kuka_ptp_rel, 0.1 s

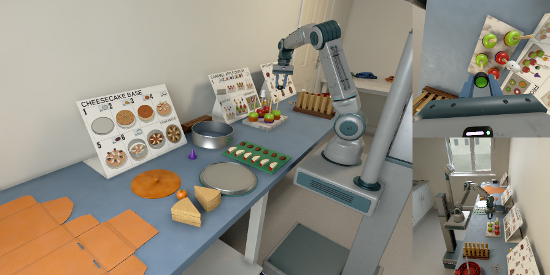R joints -8 24 -46 91 18 73 19, 507 -220 214, -1 0 -100, 87 50 -1, 32. Torso joints 481. Base. Camera -162 1148 544, 61 -68 -42, -73 -68 3

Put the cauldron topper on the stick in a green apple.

PTP_REL {A1 0.11, A2 0.35, A3 0.30, A4 1.07, A5 0.32, A6 -1.33, A7 -0.25}
GRIP(21.8)
